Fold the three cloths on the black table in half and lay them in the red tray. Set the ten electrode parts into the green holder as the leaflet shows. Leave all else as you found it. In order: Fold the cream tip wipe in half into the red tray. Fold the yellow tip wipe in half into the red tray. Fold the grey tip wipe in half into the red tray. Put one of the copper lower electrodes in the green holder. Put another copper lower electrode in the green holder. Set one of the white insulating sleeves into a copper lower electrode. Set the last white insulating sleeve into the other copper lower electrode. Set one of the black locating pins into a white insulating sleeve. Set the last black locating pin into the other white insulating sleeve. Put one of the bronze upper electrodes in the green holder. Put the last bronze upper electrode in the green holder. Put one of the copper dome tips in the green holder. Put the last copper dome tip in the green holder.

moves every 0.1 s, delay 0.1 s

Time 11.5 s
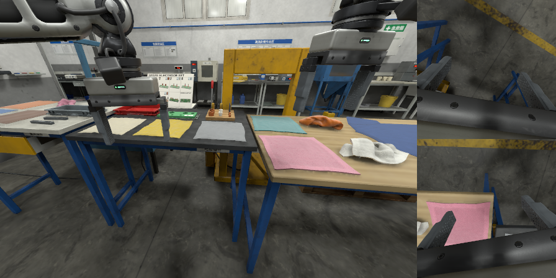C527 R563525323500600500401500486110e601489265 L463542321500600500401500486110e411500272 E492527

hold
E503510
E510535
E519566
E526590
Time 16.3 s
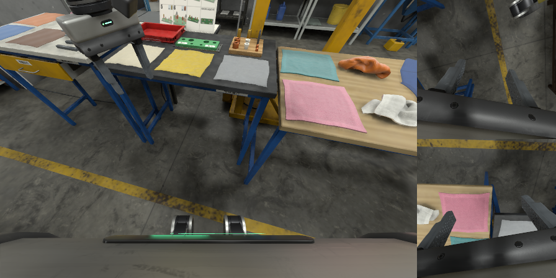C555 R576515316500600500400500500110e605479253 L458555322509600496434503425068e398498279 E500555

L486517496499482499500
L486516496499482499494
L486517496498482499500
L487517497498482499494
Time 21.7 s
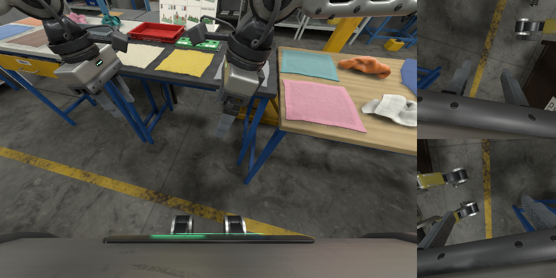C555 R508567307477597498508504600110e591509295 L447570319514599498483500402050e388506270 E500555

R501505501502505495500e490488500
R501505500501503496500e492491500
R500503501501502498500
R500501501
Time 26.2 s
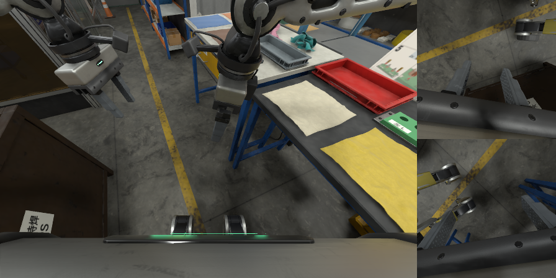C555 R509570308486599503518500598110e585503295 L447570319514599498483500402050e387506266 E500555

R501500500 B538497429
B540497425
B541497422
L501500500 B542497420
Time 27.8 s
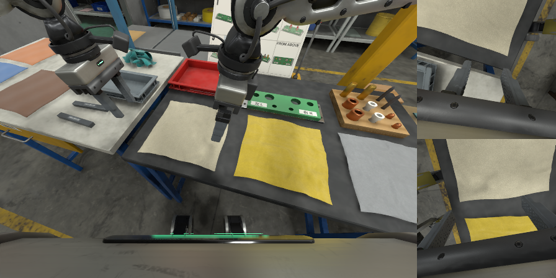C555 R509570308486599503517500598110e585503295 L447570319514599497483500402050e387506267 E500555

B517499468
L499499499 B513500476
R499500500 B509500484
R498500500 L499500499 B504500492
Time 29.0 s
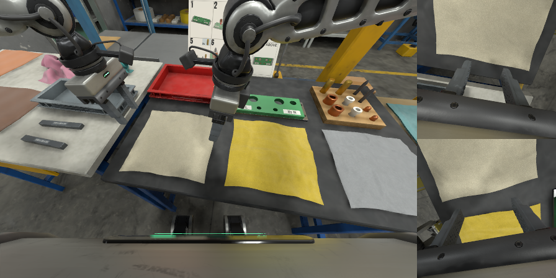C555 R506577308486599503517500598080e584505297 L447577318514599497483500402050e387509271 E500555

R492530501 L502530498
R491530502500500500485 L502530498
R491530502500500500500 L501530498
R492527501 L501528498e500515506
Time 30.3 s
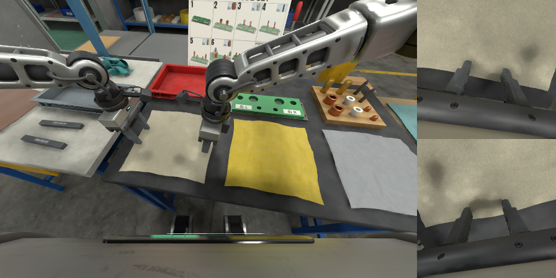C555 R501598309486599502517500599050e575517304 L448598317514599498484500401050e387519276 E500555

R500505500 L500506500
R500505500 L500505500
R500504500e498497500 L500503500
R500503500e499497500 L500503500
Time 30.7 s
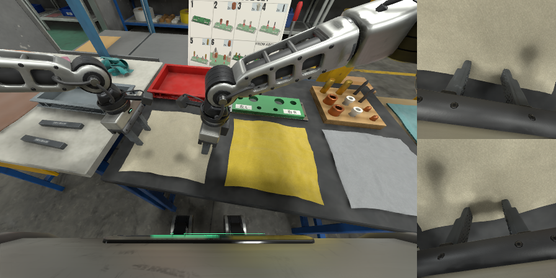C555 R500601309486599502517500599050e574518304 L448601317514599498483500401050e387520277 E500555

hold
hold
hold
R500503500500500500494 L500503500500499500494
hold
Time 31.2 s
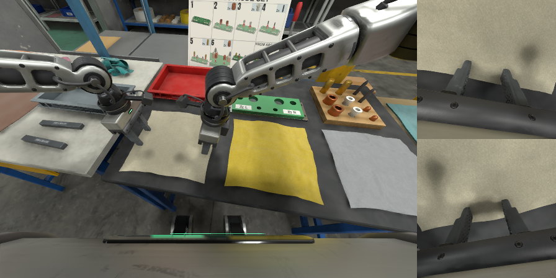C555 R500601309486599502517500599046e574518304 L448601317514599498484500401050e388520277 E500555

L500503500500500500500
hold
R500502501500500500495 L500503500500500500495
hold
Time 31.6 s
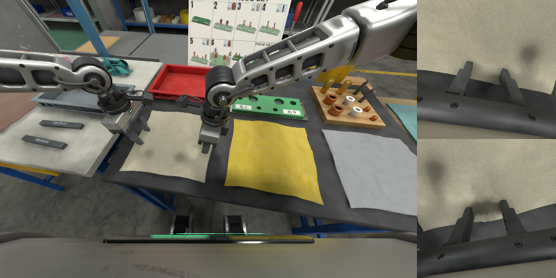C555 R500601309486599502517500599044e574518304 L448601317514599498484500401045e388520277 E500555

hold
hold
R500502501500500499494 L500502500500500500494
hold
hold
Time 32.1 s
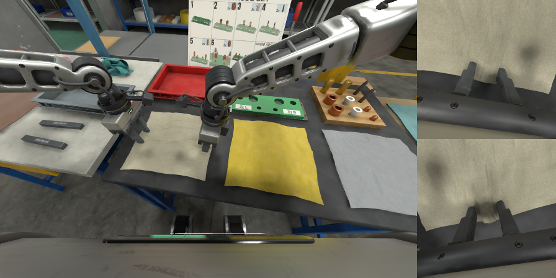C555 R500601309487599502517500599034e574517304 L448601317513599498484500401035e388520277 E500555

hold
R501502501500500500495 L500502501500500500495
hold
hold
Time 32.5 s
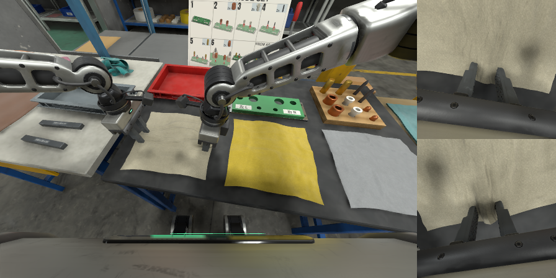C555 R500601309486599502517500599030e574518304 L448601317513599498484500401030e388520277 E500555

hold
R500502500500500500494 L500502500500500499494
hold
hold
hold
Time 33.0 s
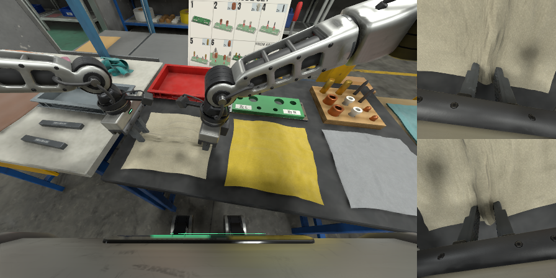C555 R500601309486599502517500599024e574518304 L448601317514599498484500401025e387520277 E500555

R500502500500500500495 L500502500500500500495
hold
hold
hold
R500502500500500500495 L500502500499500500494
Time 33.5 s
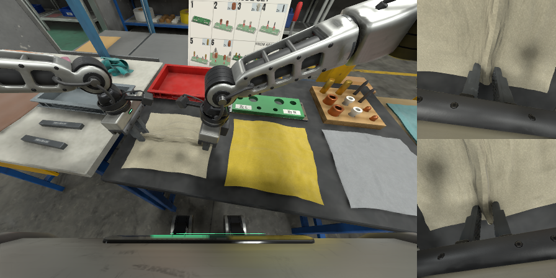C555 R500601309486599502517500599019e574517304 L448601317514599498484500401020e387520277 E500555

hold
hold
hold
R501502501500500500493 L499502500500500500493
R501502501500500500493 L499502500500500500493
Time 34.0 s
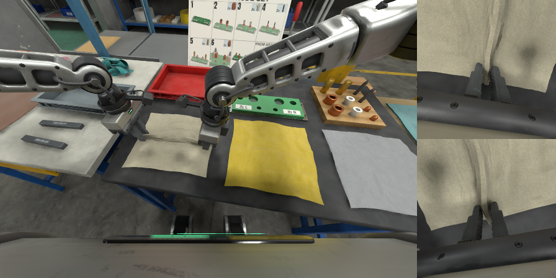C555 R500601309486599502517500599015e574517304 L448601317514599497484500401014e388520277 E500555

R500502500500500500495 L499502500500500500495
hold
hold
hold
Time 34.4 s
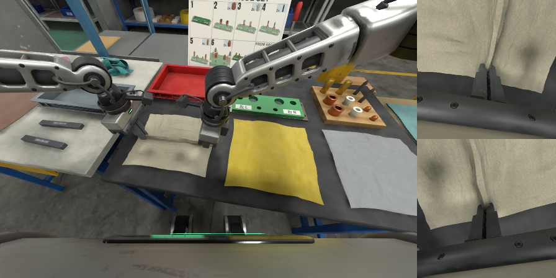C555 R500601309486599503517500599002e574517304 L448601317514599498484500401002e388520277 E500555

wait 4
R500491500 L499492500
R500481500 L499481500
R500475500 L500474500
R501474500 L501474500501500500500
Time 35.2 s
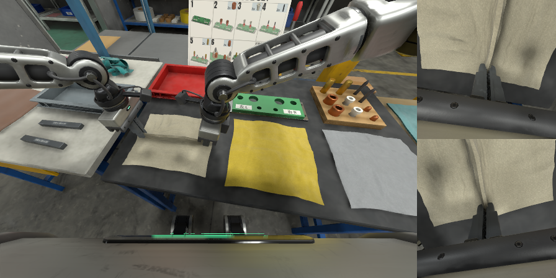C555 R500595309486599502517500599002e575514303 L448595317514599498484500401002e387518275 E500555

R501474503504500499500 L501475503504500500500
R500474505507500499500 L500474506507500499500
R501474507509500498500 L500474508509500499500e495491489
R501474510509500498500 L501474510509500499500e497491491
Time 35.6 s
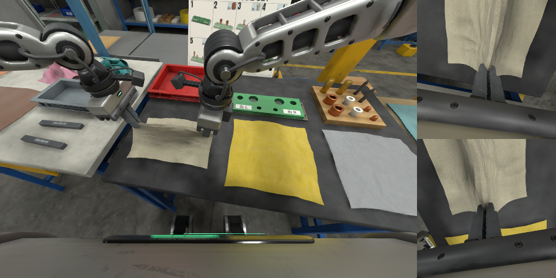C555 R501585310487599508517495598002e576509301 L448585319515599503484506402002e385516272 E500555

R501473513509500498500 L502473514509500498500e498493493
R501473516509500498500 L501473516509500498500e499493494
R502472518510500498500 L501473518509500499500
R502473519510500499500 L502472520509500499500
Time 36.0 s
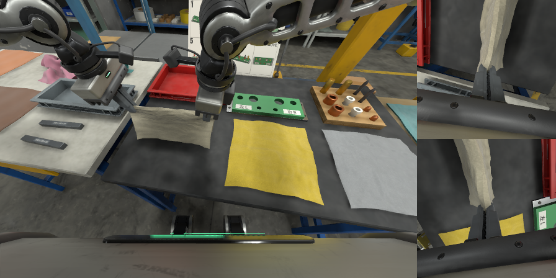C555 R501573316490597521516481597002e576501298 L449573324517597517484519403002e384512269 E500555

R502472521509500499500 L502472522509500498500
R502474521508500498500 L502474521509500498500
R501484513505500499500 L501484513506500499500
R500495505
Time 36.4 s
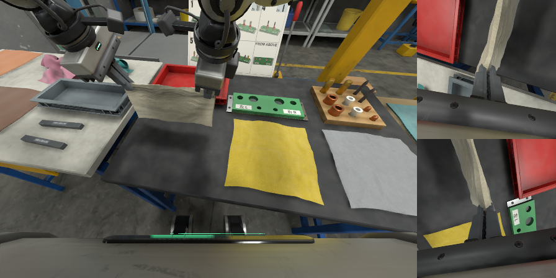C555 R502561324492594534515468593002e576496295 L450561333519594529485532407002e385510269 E500555

R500499501501500500500
R500500500e499496498 L500500500
hold
hold
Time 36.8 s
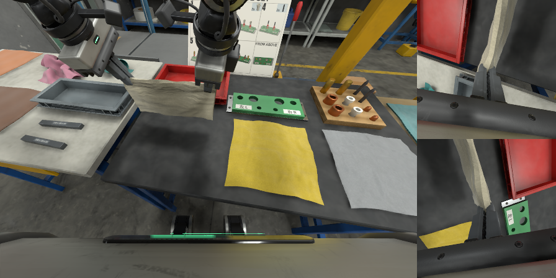C555 R502560326492593536515466593002e576494294 L450560334519593531485534407002e385509269 E500555

hold
hold
hold
hold
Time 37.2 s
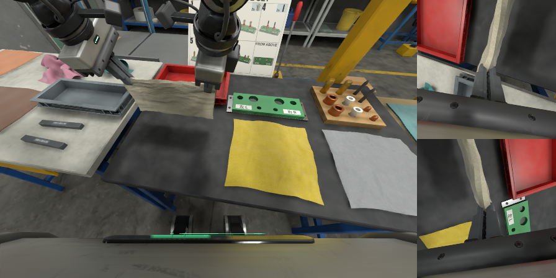C555 R502560326492593536515466593002e576494294 L450560334519593531485534407002e385509269 E500555

hold
hold
hold
hold
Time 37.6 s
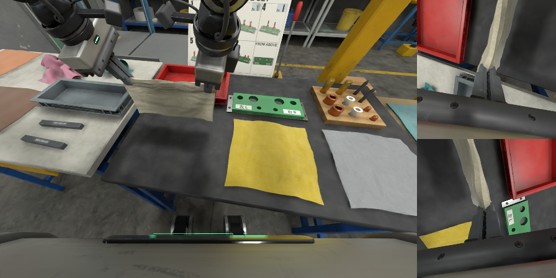C555 R502560326492593536515466593002e576494294 L450560334519593531485534407002e385509269 E500555

hold
hold
hold
hold
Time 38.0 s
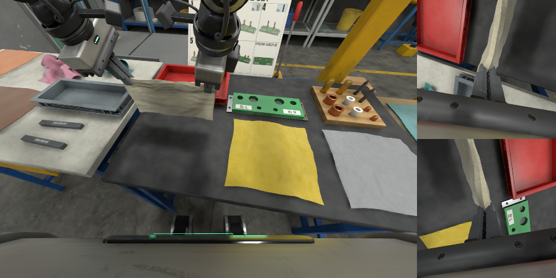C555 R502560326492593536515466593002e576494294 L450560334519593531485534407002e385509269 E500555

hold
hold
R502497517504500499500 L502497517504500500500
R504494534507500499500 L503494534508500499500
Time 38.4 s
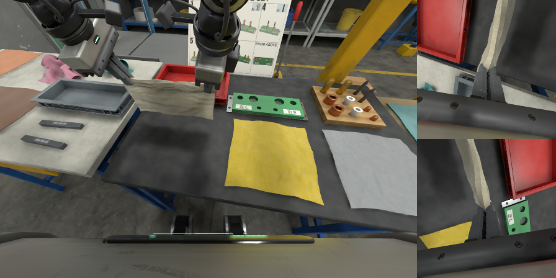C555 R502560326492593536515466593002e576494294 L450560334519593531485534407002e385509269 E500555

R505494541508500499500 L504494540509500499500
R505495540509500498500 L505495540509500498500e512496515
R505495539509500498500 L505495540509500498500
R505496539509500499500 L504496540509499499500
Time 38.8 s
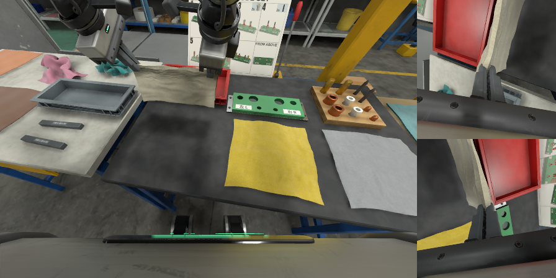C555 R504558341494589546514455588002e575496295 L452558350521589541485545412002e390508275 E500555

R506498540509500499500 L505498539509500499500
R506499540509500498500 L506498540509500499500
R506499541509500498500e492506505 L506499541509500498500
R507501543508500499500e492508505 L506501543508500498500
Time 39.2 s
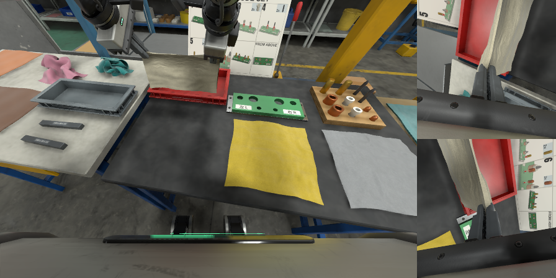C555 R506557359496582557513444582002e573499298 L454557367522582552486556418002e396509283 E500555

R507503544507500499500e491512507 L507504544507500499500
R508505545507500499500e490515509 L507505545507500499500
R508506544508500499500e489515508 L507506544508500499500
R507507540508500499500 L507507541508499499500
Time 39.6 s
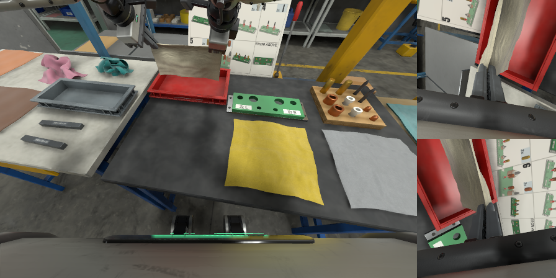C555 R509558378497576565512436575002e569504301 L457558387524576560487564424002e405513292 E500555

R506508534507500499500 L505508535508499499500
R506508529507500499500 L504507529507500499500
R504508523505500499500 L503509523505500499500
R503509518504500500500 L503510519504500499500
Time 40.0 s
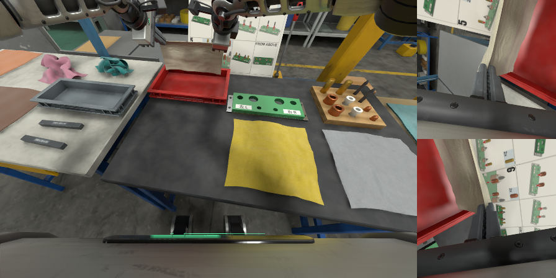C555 R512562395498568573511427568002e563512304 L460562403526568569489573432002e417521300 E500555

R503511515503500500500 L502511515
R502512513503500500500 L501511513502500500500
R502514509 L501512510503499500500
R501513506502500499500 L501513506503499500500
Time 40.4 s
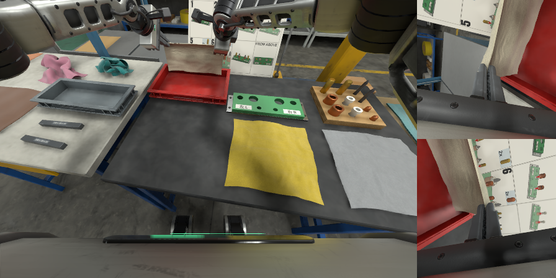C555 R513566401498565576511425565002e561516306 L461566409526566571489575435002e421525303 E500555

R500507503 L500508503
hold
R501500500
hold
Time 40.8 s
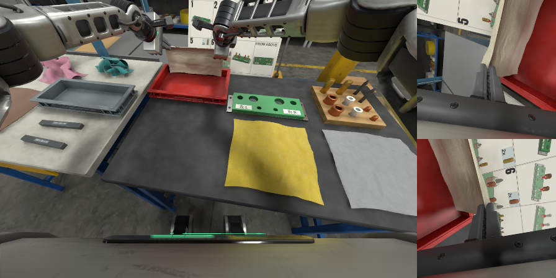C555 R513569402498564577510423564002e559519306 L461569411526564573490577436002e423527303 E500555

hold
hold
hold
hold
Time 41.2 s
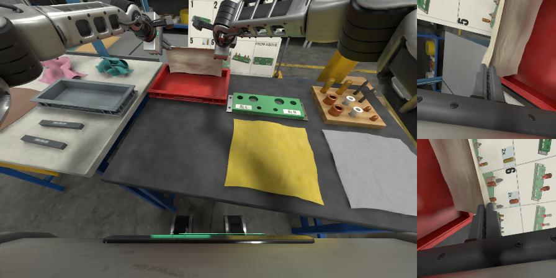C555 R513569402498564577510424564002e559519306 L461569411526564573490576436002e423527303 E500555

hold
hold
hold
hold
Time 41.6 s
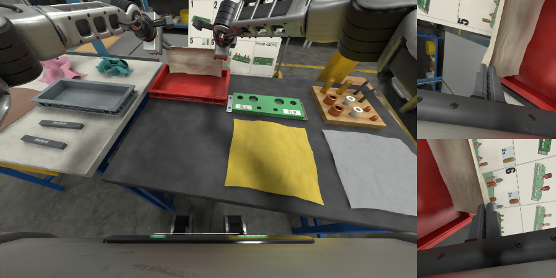C555 R513569402498564577510424564002e559519306 L461569411526564573490576436002e423527303 E500555

hold
hold
R500500500
hold
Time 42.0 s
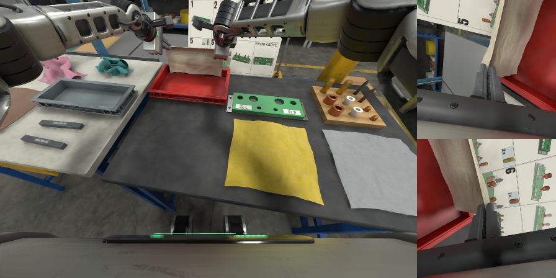C555 R513569402498564577510424564002e559519306 L461569411526564573490576436002e423527303 E500555

hold
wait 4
R500502496499501500500 L499503496499500500500
R499505491497501501500 L498506492497500500500
R498507489496500501500 L498507490496500501500
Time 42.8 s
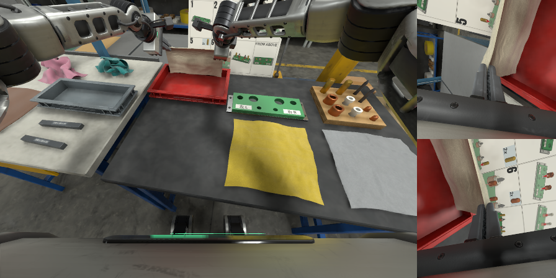C555 R513570401499565576511424565002e560519306 L461570410526565572490576435002e422527303 E500555

R498508489496500500500 L498508489496500501500
R499509489496500500500 L498509489497500501500
R498509489496500501500 L497509488496500500500
R498511488495500501500 L498510487495500501500
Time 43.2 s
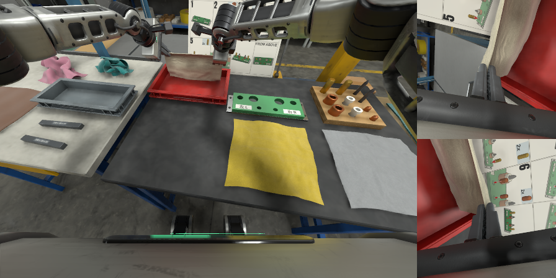C555 R512574396498570571511429570002e562518306 L460574404525570567489571431002e418526302 E500555

R498513486494500501500 L498513486494500501500
R498515485493500501500 L498515486493500501500e497496498
R498516485493500501500 L497516485493500501500e496497498
R498517485493500501500 L497516485493500501500
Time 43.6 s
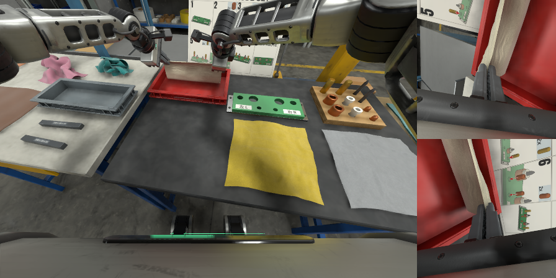C555 R511580390497576565512435575002e563519306 L459580399524575561488565425002e416526301 E500555

R498517485493500501500 L497518485493500501500
R498516485493500501500 L498516485493500501500
R498515486493500501500 L498515486493500502500
R498514487494500501500 L497514487493500502500
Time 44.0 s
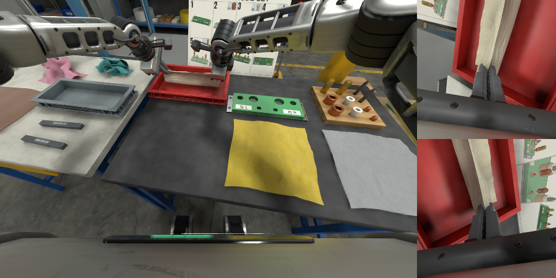C555 R510587384495582557513444582002e564521306 L458587392523581553487557419002e414527300 E500555

R498513487494500501500 L497513488493500501500
R498512488493500501500 L498512488494500501500
R498511489493500501500 L498511488494500501500
R498511489494500501500 L498511489493500501500
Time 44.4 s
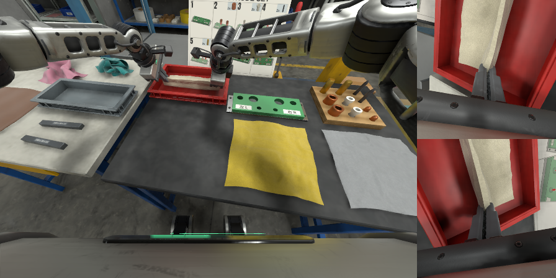C555 R509592378494587549514452587002e565523307 L457592387521587545486549414002e414528300 E500555

R498510489494500501500 L498510489493500501500
R499510490494500501500 L499510490494500501500
R499509491494500501500 L498509491494500501500
R499505494 L499505494496500501500
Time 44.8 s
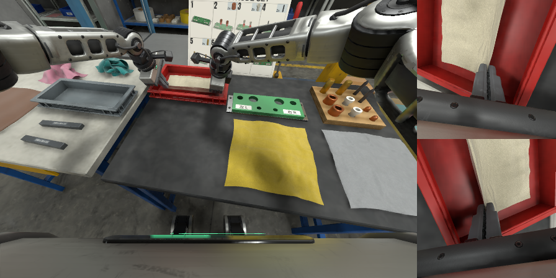C555 R508597374492591541514460591002e565525307 L456597382520591537485540409002e414529300 E500555

R500501498498500500500
L500500500
hold
hold
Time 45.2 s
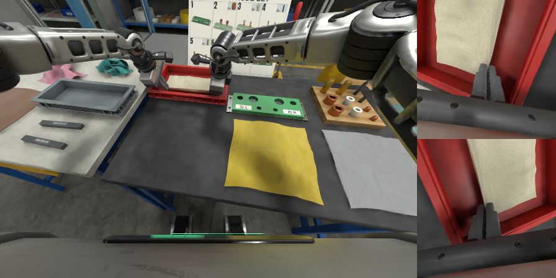C555 R508598373492592539515463592002e565526307 L456598381520592534485538409002e414529300 E500555

hold
R500500500500500500518 L500500500500500500518
hold
hold
hold
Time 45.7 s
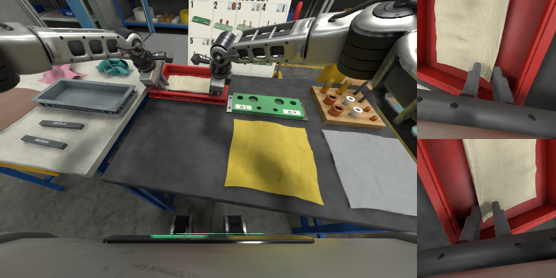C555 R508598373492592539515463592020e565526307 L456598381520592535485538409020e414529300 E500555

R500499499 L500499499
R500497498 L500496498
R499493496 L499493496499500500500
R499489495498500500500 L499489495498500500500
R499485493497500501504 L499485493497500501504
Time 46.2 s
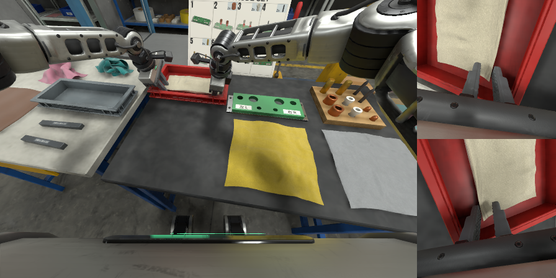C555 R508596372492592539515463592020e566525307 L456596380520592534485537408020e413528299 E500555

R499480491497500501500 L499481491497500501500
R498475490497500500500 L498475489497500500500
R498472489497500500500 L498471488497500500500
R498476490 L498476491
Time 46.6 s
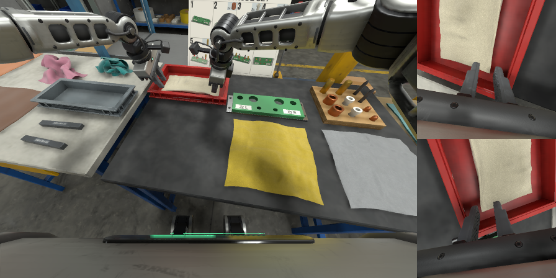C555 R508588368492593535515467593024e568520306 L455588377519593530485533407024e411523298 E500555

R500488495498501500500 L500488495498500500500
R499498499499500500500 L500498499499500500500
hold
R500501500500500500500
